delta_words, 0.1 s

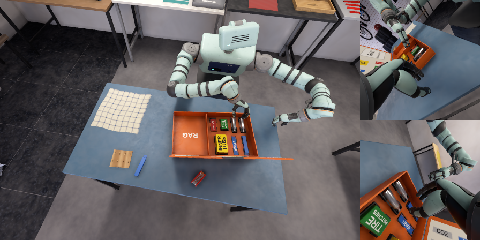R 326 770 460, -1 91 -40, 100 0 -3, 30, tips 13 18 105, 18 61 105, 3 61 105. L 539 789 425, 0 100 1, 100 0 -6, 29, tips 12 -19 105, 18 -60 105, 3 -60 105. Base. Camera 879, 2 87 49, 100 -2 0

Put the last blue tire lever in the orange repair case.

R right 1 down 6 close 1t500500500i500501500m500500500 L right 0 close 1t500500500i500500500m500500500
